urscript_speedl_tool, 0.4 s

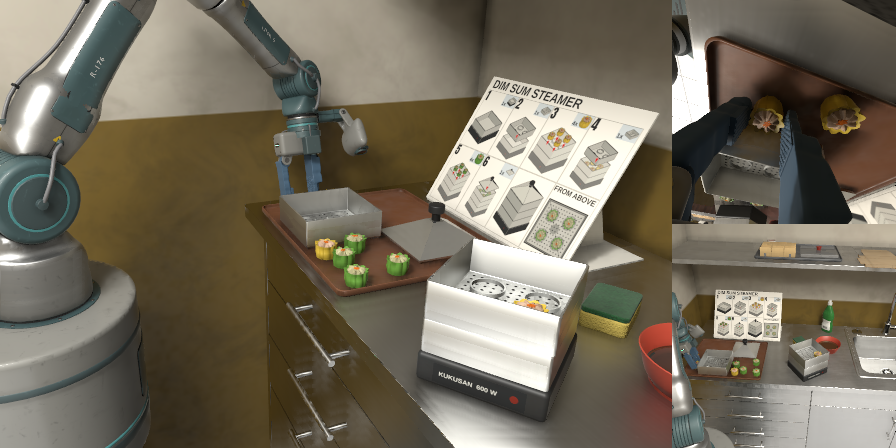R -42 420 1163, 14 95 -27, 89 0 45, 39. Camera 446, 1 37 93, 100 -2 0

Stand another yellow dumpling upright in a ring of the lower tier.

speedl(in_tool([-0.011, 0.000, -0.031, 0.00, 0.00, 0.00]), a=5)
rq_move(156)
